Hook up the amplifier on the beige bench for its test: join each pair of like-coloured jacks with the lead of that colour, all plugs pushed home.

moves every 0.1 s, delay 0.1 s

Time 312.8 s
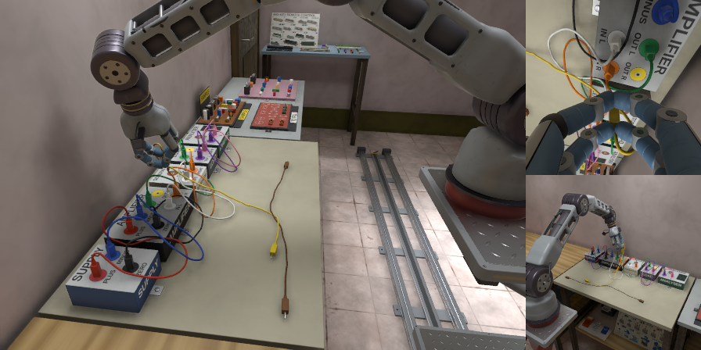C529 R443588425508592538401510497000t518496645i518505645m482509647r482493646e525496400

R488506502501512508500
R493504502501507505500
R497502501
hold
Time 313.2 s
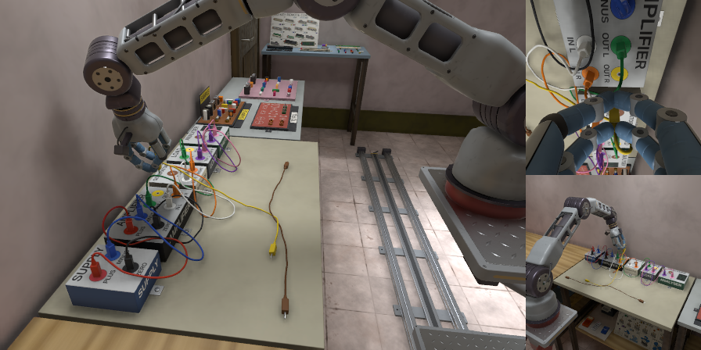C529 R438590425506592538401501511000t518496645i518505645m482509647r482493646e523499400

hold
R496504502500501501500
R492508504500502501500
R493508504500502501500
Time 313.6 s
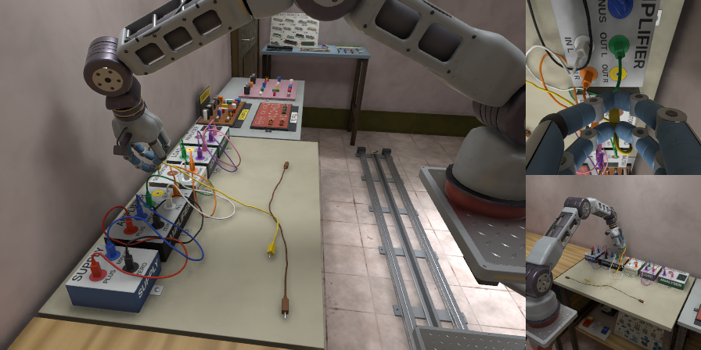C529 R437591426505592538401500512000t518496645i518505645m482509647r482493646e522501401

hold
hold
hold
hold
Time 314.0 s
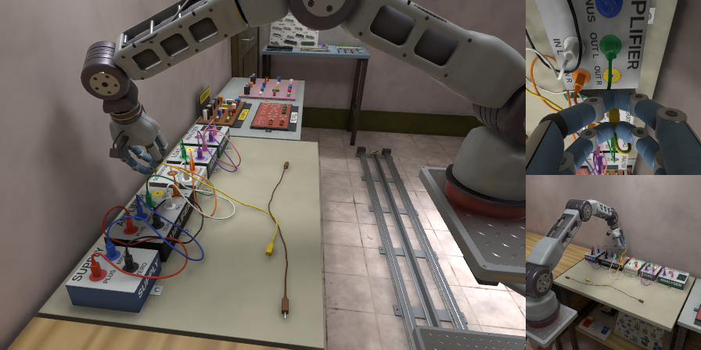C529 R436592426505592538401500513000t518496645i518505645m482509647r482493646e522502401

R498502499498500500500
R496506497496500501500
R495512497495500501500
R495515496496500501500
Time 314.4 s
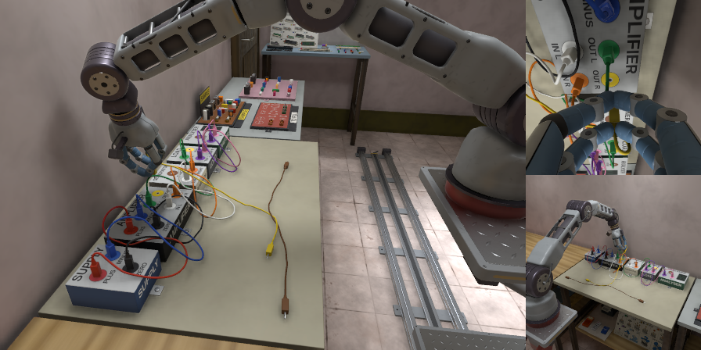C529 R435594425504594534401500513000t518496645i518505645m482509647r482493646e521504402

R495516497
R497515498499499500500
R499513499499499500500
R500509499
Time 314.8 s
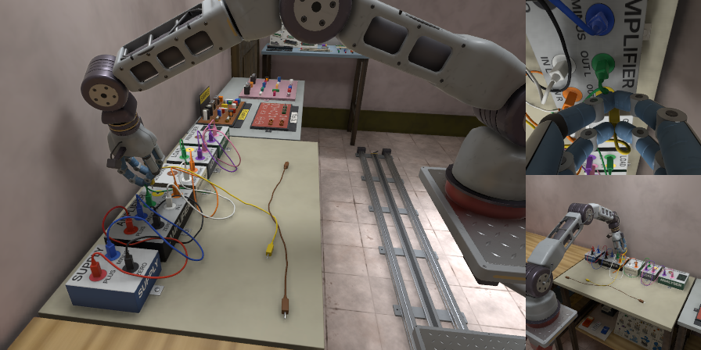C529 R433600425504595532401500512000t518497645i518506645m482509647r482493646e520508402

R502506499
R504503499
R507501499
R509500499
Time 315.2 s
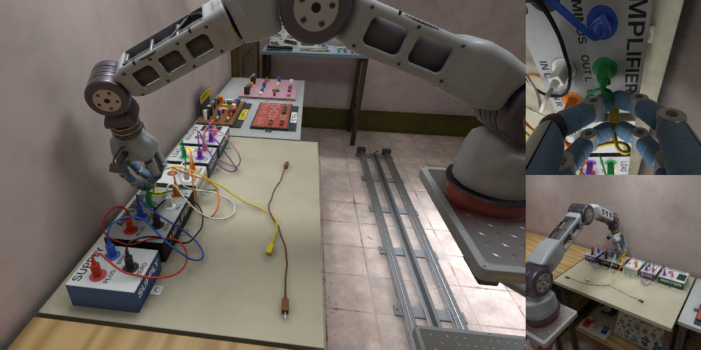C529 R435602424504595532401500512000t518497645i518505645m482509647r482493646e520507402

R508500499
R506500499
R502500499
R498499500
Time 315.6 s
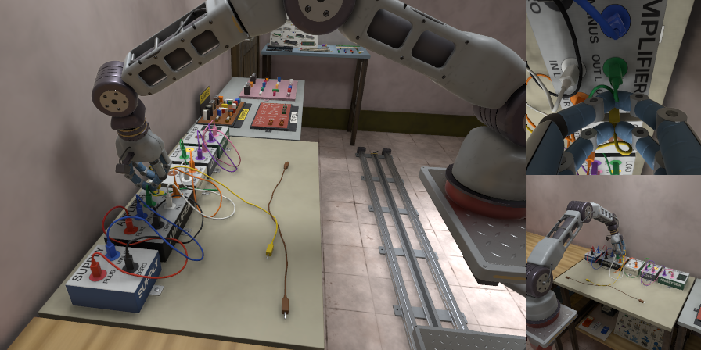C529 R437602424503595532401500512000t518497645i518505645m482509647r482493646e521504402

R498501500
R499503500
R500505500
R500507500
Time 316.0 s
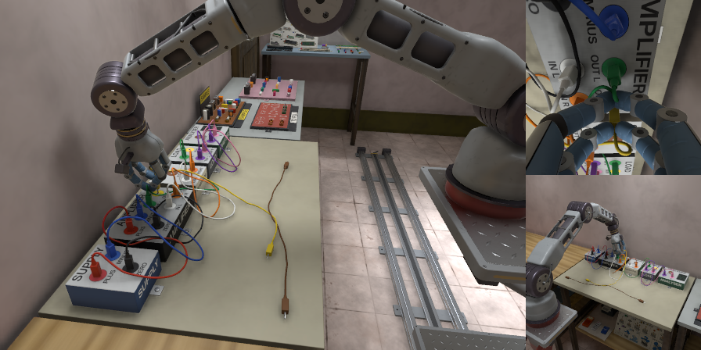C529 R437603424504595532401500512000t518497645i518505645m482509647r482493646e521505402

R500506500
hold
hold
hold
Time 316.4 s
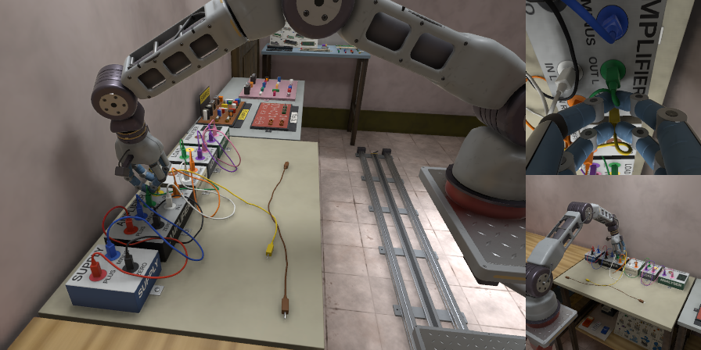C529 R436603424503595532401499512000t518497645i518505645m482509647r482493646e520505402

R501505500
R501508500
R501510500
R501511500
R502513499
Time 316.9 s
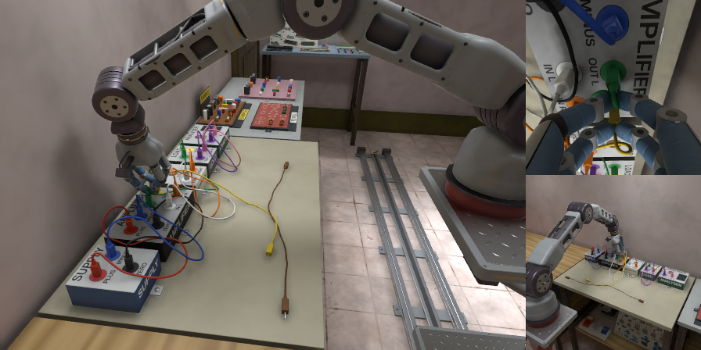C529 R436604424503595532401499512000t518497645i518505645m482509647r482493646e520506402

R502515499
R502515500
R502515500
R502514499
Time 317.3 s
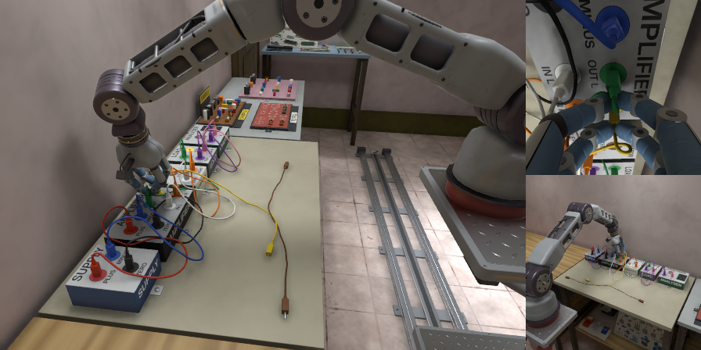C529 R436605424503595533401499512000t518497645i518506646m482509647r482493646e520506402

R502514498
hold
R501513498
R501513500
R502512502
R501508501
R500505499
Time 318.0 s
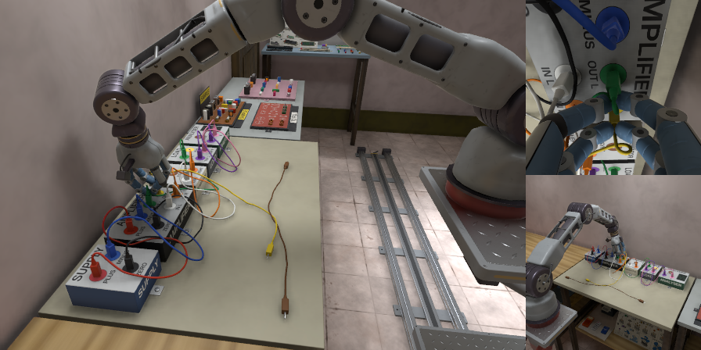C529 R436606424503595532401499512000t517497644i518506646m482509647r482493646e520506402

R500504498
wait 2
R500503499t501526481i500460468m500457466r500541467
R500502499t501511492i500478486m500474484r500524485
R500501499t501492500i500502498m500499497r500499498
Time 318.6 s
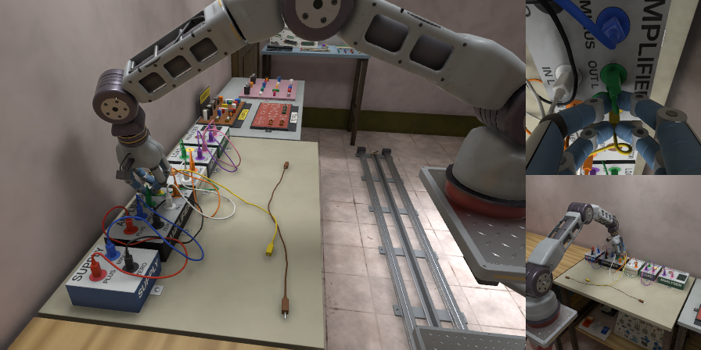C529 R436605424503595532401499512000t518496644i518505645m482509647r482493646e520506402

Rt501486502i500512501m500509500r500489500
R501499499t501485503i500512502m500511500r500488501
R501496499t501486503m500511501r500489501
R501490499t500490502m500504501r500496501
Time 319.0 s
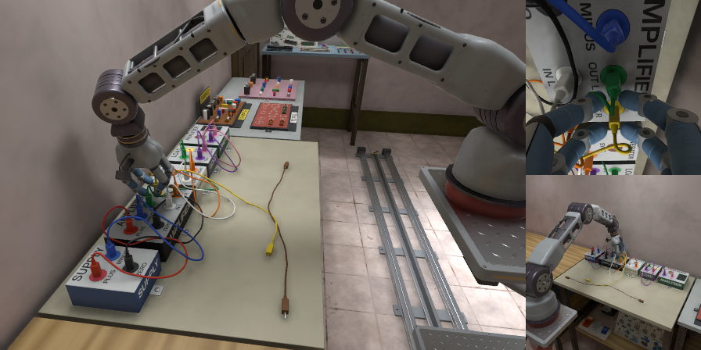C529 R437605424503595532401500512017t518483646i518516646m482518646r482482646e520506402

R501485498499500500500
R502480496495500501500i500501500m500498500r500501500
R504479495491501502500r500501500
R508479492486501502500t500502500
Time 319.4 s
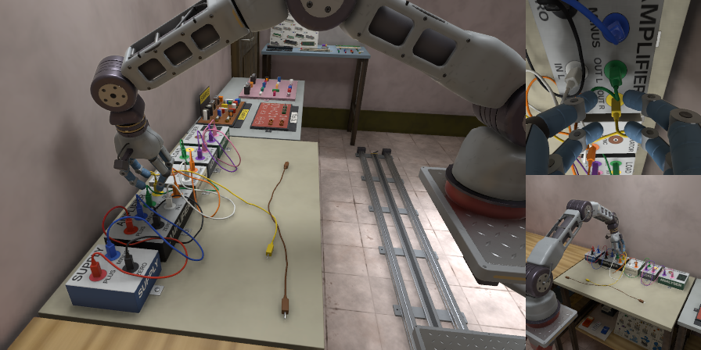C529 R437598422502597526401499513025t518477647i518518647m482518647r482481647e523500403

R512483490483500502500t500505500
R516485490481500502500
R518487490481500502500i500498500m500498500r500502500
R521489489480500503500t500504500i500496500m500496500r500504500
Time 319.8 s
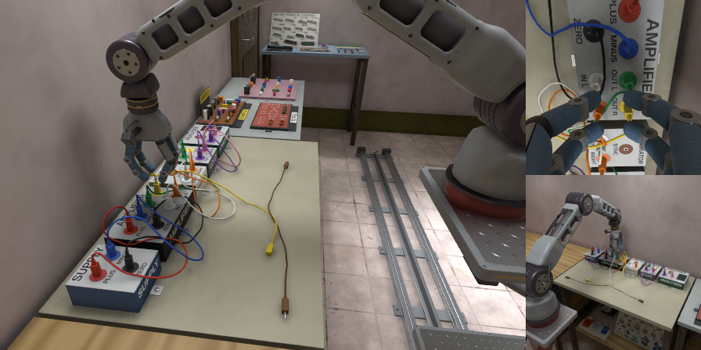C529 R443592417499600501401499513020t518481647i518518647m482518647r482482647e529489408

R523492488480501503500t500505498i500495498m500495498r500505498
R526494489481501503500t500515494i500481492m500480492r500520492
R527496488481500502500t500503499i500498499m500497499r500503499
R530497489480500502500t500508497i500488495m500488495r500512495
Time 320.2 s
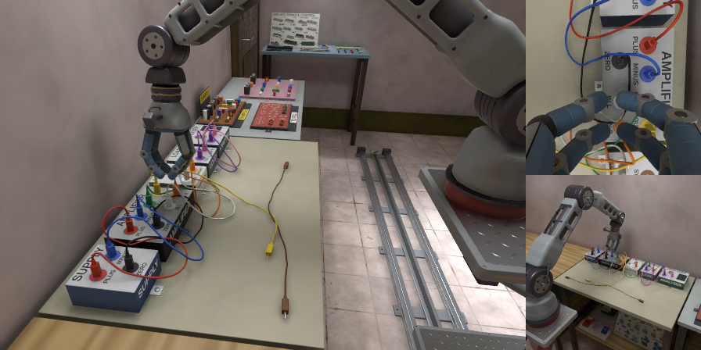C529 R454589412495597475401499514000t518492644i518506643m482506643r482493643e537480414

R531499488480500502500t500494503i500508504m500508503r500493503
R533501488480501503500m500507503
R534503488481500503500r500493503
R536506488481500502500t500498501
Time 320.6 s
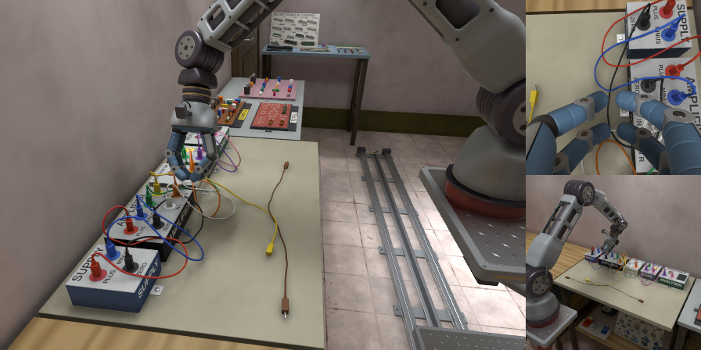C529 R467589406491586450401498515010t518486646i518512646m482513646r482487646e543474419

R538507488480500502500
R539510488480500502500
R540511488480500503500
R540515488481500503500
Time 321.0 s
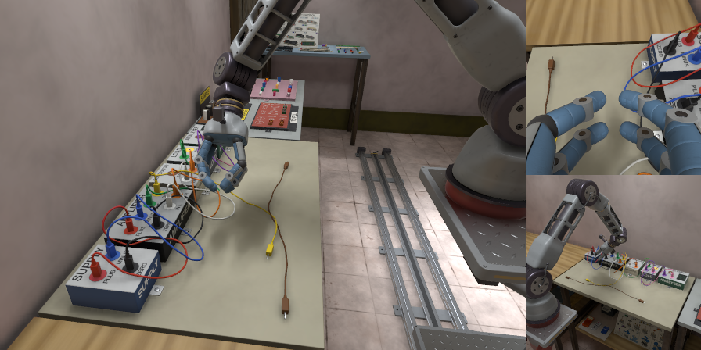C529 R482592400488569428401499515012t518486647i518514646m482514646r482486646e545474426

R540518490481500502500
R538522490481500502500
R536525491481500503500
R530527493483500502500
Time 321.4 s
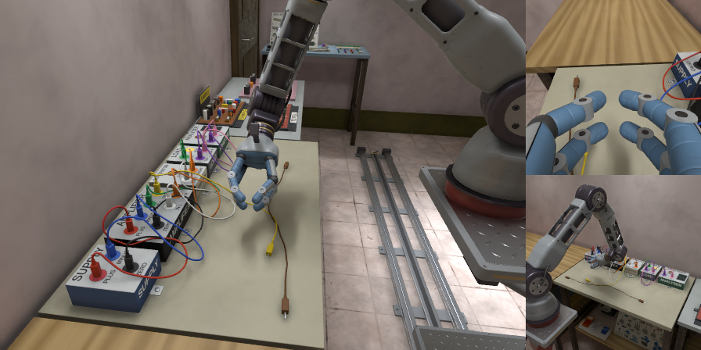C529 R498600396486547413401499516012t518486647i518514646m482514646r482486646e540483435

R523529495486500502500
R514526497490500501500
R508522499493500501500
R503513500
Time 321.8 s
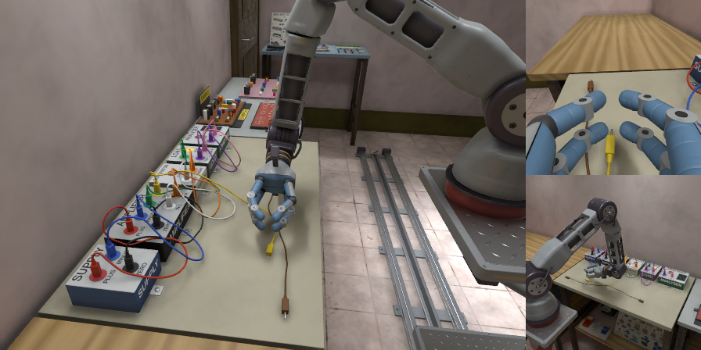C529 R505610394485532407401500516012t518486647i518514646m482514646r482486646e534498442

R501505500498500500500
hold
hold
R501504503501499500500
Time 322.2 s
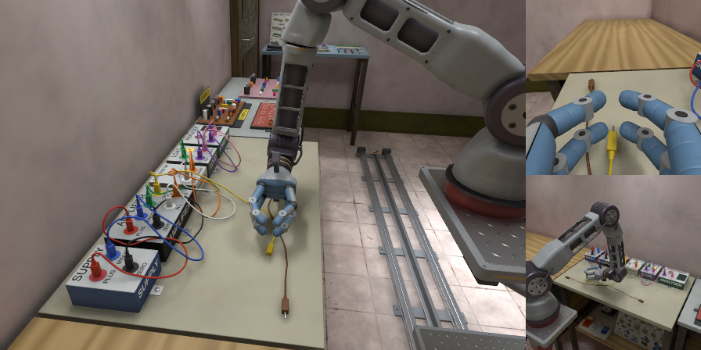C529 R505611394485531406401500516012t518486647i518514646m482514646r482486646e533500443

R502508506
R502512506500499500500
R502514504500499500500
R501514502500499500500
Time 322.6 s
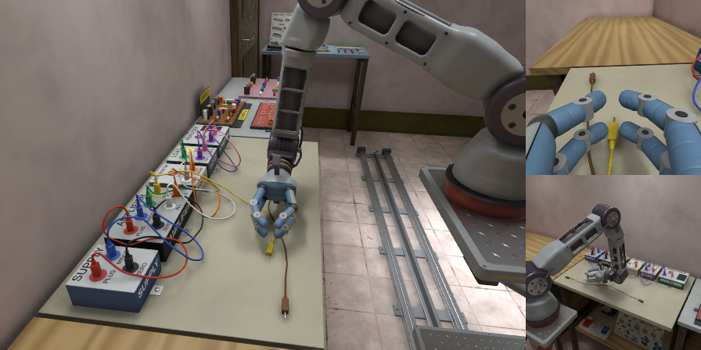C529 R506615396486531406401500515012t518486647i518514646m482514646r482486646e532504445

R501512501
R500509501
R500507500
R498505500
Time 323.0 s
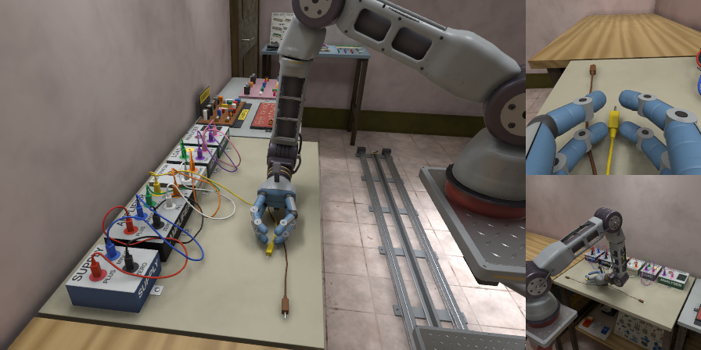C529 R506619397486531406401500514012t518486647i518514646m482514646r482486646e531507446

R497503500
R497502501
R498502500
R499503500
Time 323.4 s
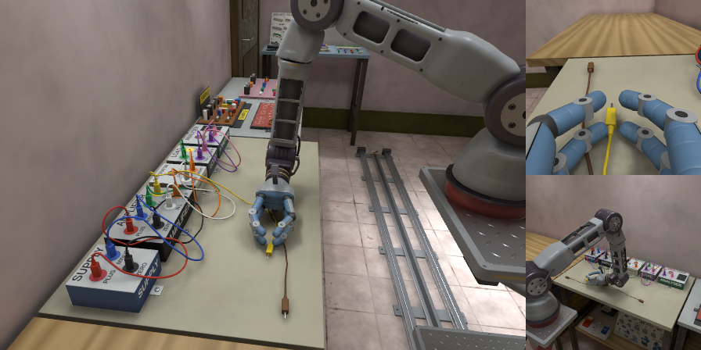C529 R505620397486531406401500514012t518486647i518514646m482514646r482486646e531509446

R500503500t500502500i500499500m500499500
R502503500t500505500i500495500m500495500
R503501499t500505500
R503501499t500505500i500495500m500495500
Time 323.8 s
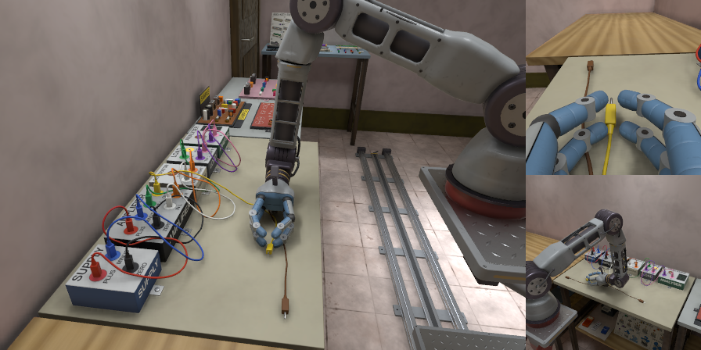C529 R506621397486531406401500514004t518490647i518510647m482513647r482486646e530509446

Rt500505500i500495500m500494499r500499500
Rt500505500i500495500m500494499
R501500500t500505500i500495500m500493499
R502495500t500506499i500494499m500493499
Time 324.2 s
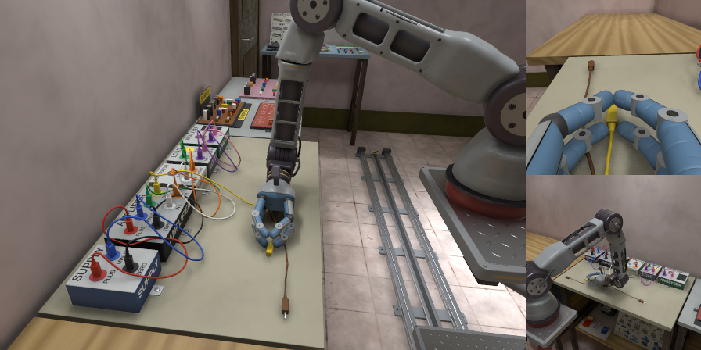C529 R506621397486531406401500514000t518494648i518507648m482510647r482487646e531509447

R503490500t500506499i500493499m500493499
R506487501500497500500m500494500
R508487502500494500500t500503498i500495498m500499499
R510489503500491500500t500512494i500483491m500487493r500513495
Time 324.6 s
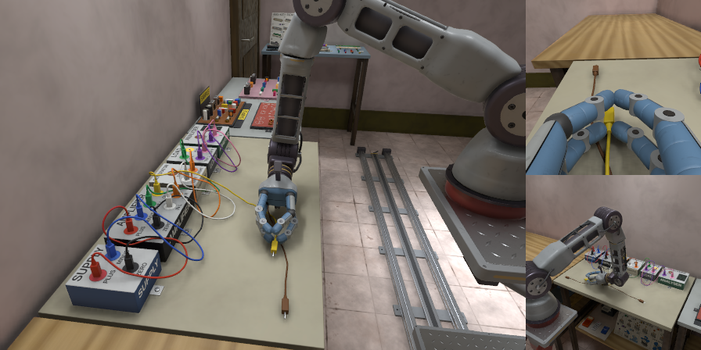C529 R508617397490531406401500510000t518495648i518507649m482504647r482485646e532505446

R512492504500489500500t500516491i500477487m500482489r500519492
R514495504500487500500t500517491i500476486m500481489r500520491
R515497504500485500500t500529481i500461471m500466474r500535478
R515501504500484500500t500536473i500452458m500457462r500545467
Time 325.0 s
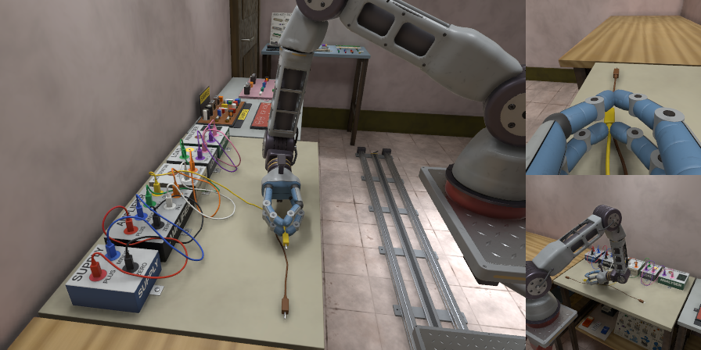C529 R514614399506531405400500493000t518496647i518506647m482503646r482487646e532504446

R514503504499485499500
R513505503500486500500
R511506502500488500500
R509509502500490500500
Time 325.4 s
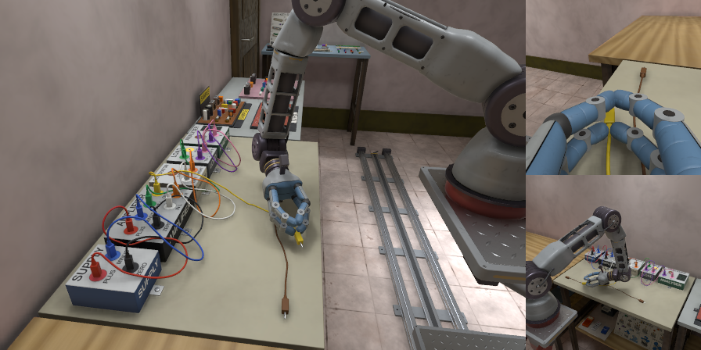C529 R520616400525531408404500474000t518497647i518506647m482503646r482487646e530506444

R507511502500492500500
R505511501
R503510500t500534474i500453459r500544467
Rt500525483i500462472m500467475r500536478
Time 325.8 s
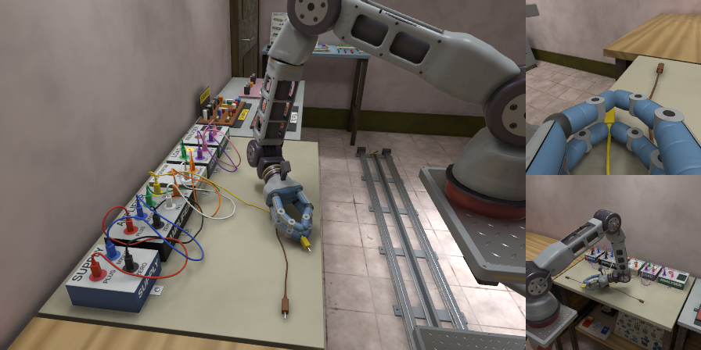C529 R523620401531531410406500467000t518497647i518506647m482503646r482487646e528511444

R500502500t500506494i500486490m500490492r500517493
Rt500491499i500506498m500508500r500501500
Rt500490500i500508500m500511501r500498501
Ri500508501m500510501
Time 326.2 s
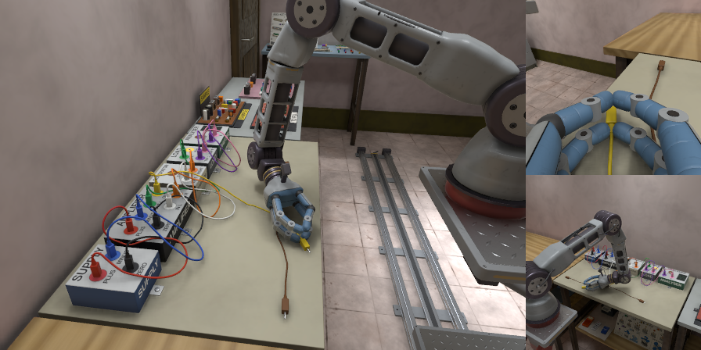C529 R523621401531531410406500467003t518490645i518509645m482510646r482488645e528511444

hold
Rm500502500
Rm500499500
hold
R500499500
R499492497
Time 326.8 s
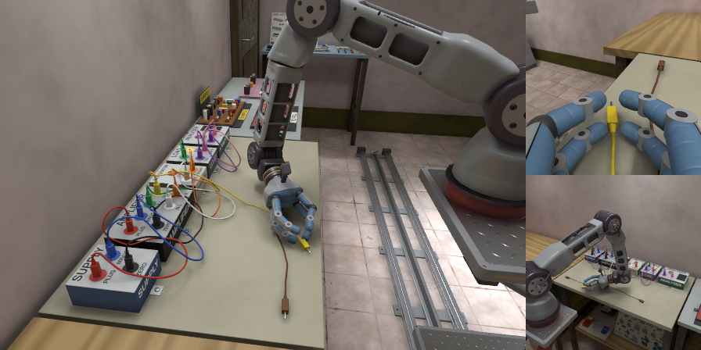C529 R523621401531531410406500467012t518486646i518514647m482514646r482486646e528511444

R498485493
R494480482500504500500
R491480472500509499500
R489482460500513500500
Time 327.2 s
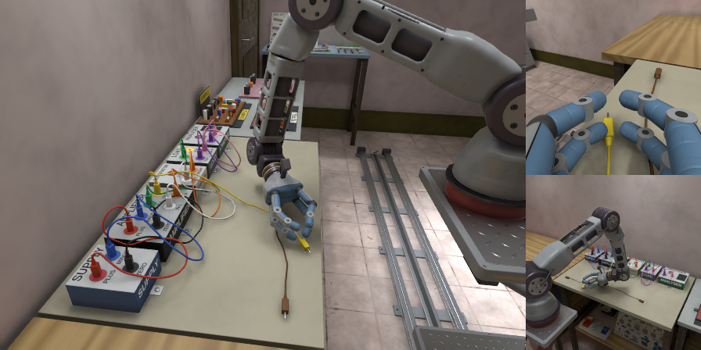C529 R521615396528531409404500470012t518486646i518514647m482514646r482486646e529504439

R487487452500515500500
R486492447500516500500
R487496447500516500500
R489499452500515500500
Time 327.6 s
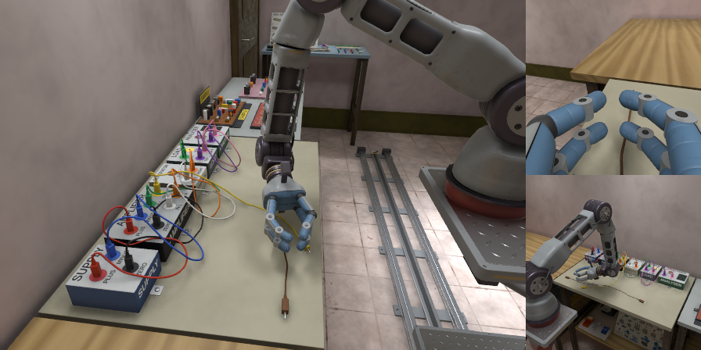C529 R515610376509531405400500491012t518486646i518514647m482514646r482486646e528497427

R491502458500512500500
R494504467500508500500
R496505476500505500500
R498503487499503501500
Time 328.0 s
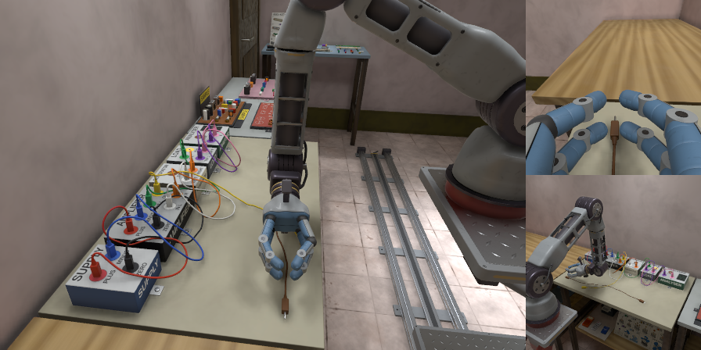C529 R511611360495532405400500505012t518486646i518514647m482514646r482486646e526497416

hold
hold
hold
R501505502
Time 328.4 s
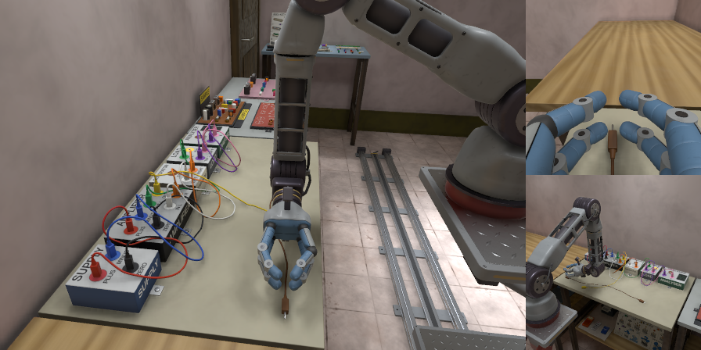C529 R511611358493531405400500507012t518486646i518514647m482514646r482486646e525498415

R501510504
R501515505
R501516504500501500500
R500516503
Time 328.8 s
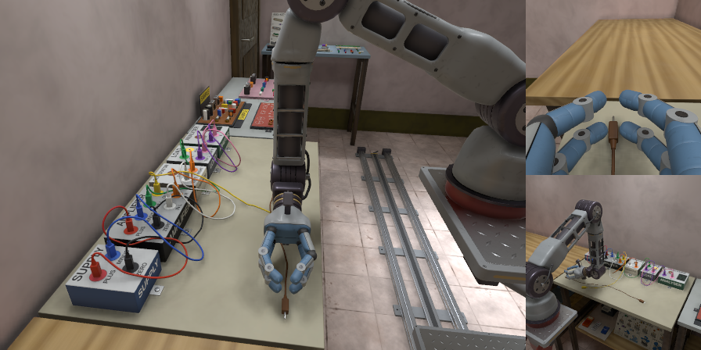C529 R511616359493531405400500507012t518486646i518514647m482514646r482486646e523503417

R500514501
R500511500
R501507500
R500504500
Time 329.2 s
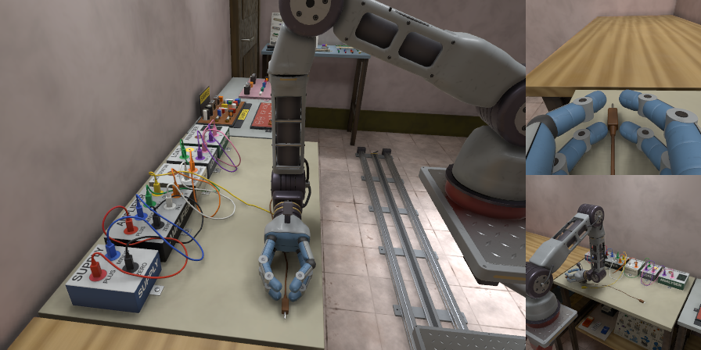C529 R512621360493531405400500508012t518486646i518514647m482514646r482486646e521507418

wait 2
Rt500501500i500498500m500499500r500501500
Rt500504500i500495500m500496500r500505500
R500500500
Rt500504500i500495500m500495500r500505500
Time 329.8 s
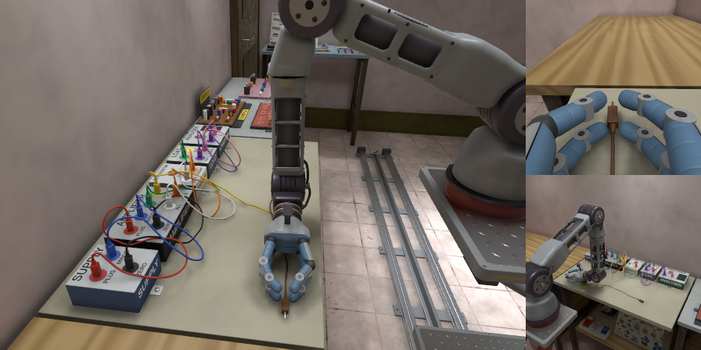C529 R511621360493531405400500508007t518488646i518511647m482513647r482486647e521508418

Rt500504500i500495500m500495500r500506499
Rt500504500i500495500m500495500r500506499
Rt500504500i500496500m500494500r500506499
Rt500503498i500494497m500493497r500507497
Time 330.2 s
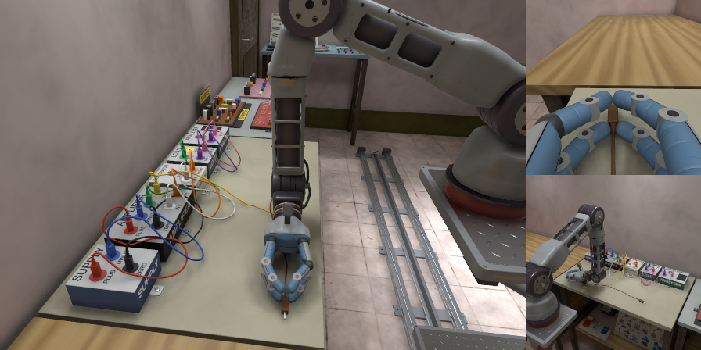C529 R511621360493531405400500508000t518493647i518507647m482509647r482489647e521507418

Rt500513493i500479488m500478488r500523488
Rt500510495i500484492m500483491r500518492
R500500500501500500500t500520489i500471482m500469481r500531482
R500498499505500499500t500531479i500458466m500456465r500545466
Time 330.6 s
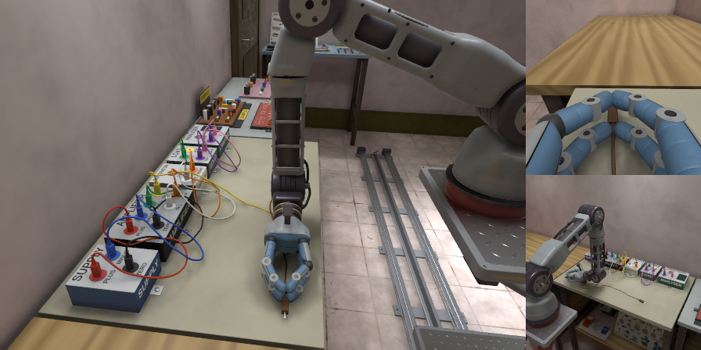C529 R511621360493531405400500508000t518494646i518505646m482508647r482491647e521507418

R500497498508500499500t500533477i500456462m500454461r500547462
R500497498509500499500m500454461
R500498499508500499500
R500499499506500500500
